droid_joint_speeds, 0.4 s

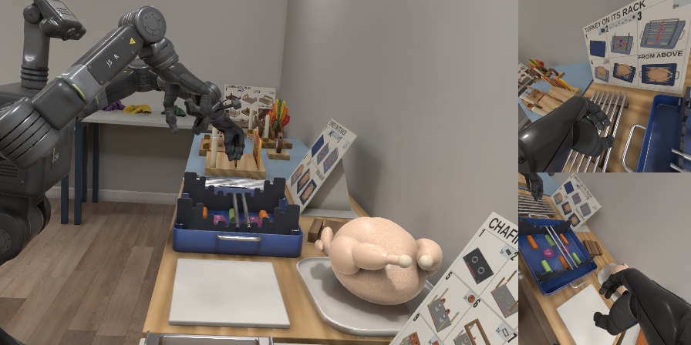R joints 112 67 -63 107 98 -93 19, 422 -293 1182, 0 0 -100, 90 43 0, 32, tips 15 23 124, 23 71 125, 7 70 126, -10 40 66, -21 39 60. L joints 126 50 -120 103 71 -81 105, 547 310 1013, 10 -9 -99, -64 -77 0, 16, tips 15 -31 125, 21 -62 125, 4 -62 125, -13 -63 121, -28 -65 109. Torso joints 254. Base. Camera 488 -1456 1349, 8 97 -21, 99 -6 8

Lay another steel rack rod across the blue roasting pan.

[0.00, 0.00, 0.00, 0.00, 0.00, 0.00, 0.00, 0.66, 0.000, 0.000, 0.000, 0.000, 0.000, 0.000, 0.000, 0.000, 0.000, 0.000, 0.000, 0.000, 0.000, 0.000, 0.000, -0.04, 0.21, 0.02, -0.52, 0.25, -0.17, -0.14, 0.83, 0.000, 0.000, 0.000, 0.000, 0.000, 0.000, 0.000, 0.000, 0.000, 0.000, 0.000, 0.000, 0.000, 0.000, 0.000, 0.001, 0.000, 0.000, 0.000]
